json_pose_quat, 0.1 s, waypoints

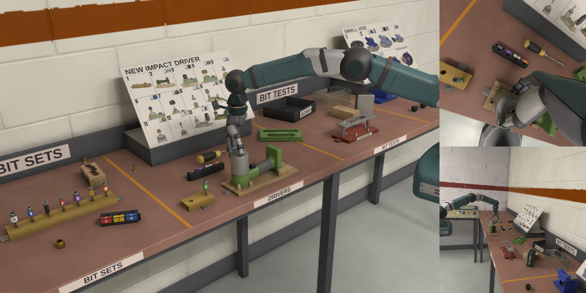R 652 292 117, -53 28 -80, 71 -37 -60, 58, tips 16 11 124, 21 82 126, 4 84 125. Base. Camera -165 1241 690, 63 -67 -40, -74 -67 -4
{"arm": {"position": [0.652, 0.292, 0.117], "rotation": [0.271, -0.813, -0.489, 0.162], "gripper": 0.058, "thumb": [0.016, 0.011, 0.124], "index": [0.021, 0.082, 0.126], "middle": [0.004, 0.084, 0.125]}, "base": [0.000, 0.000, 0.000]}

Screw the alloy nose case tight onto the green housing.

{"arm": {"position": [0.649, 0.287, 0.116], "rotation": [0.302, -0.905, -0.286, 0.094], "gripper": 0.044, "thumb": [0.014, 0.025, 0.123], "index": [0.020, 0.075, 0.125], "middle": [0.004, 0.079, 0.124]}, "base": [0.000, 0.000, -0.001]}
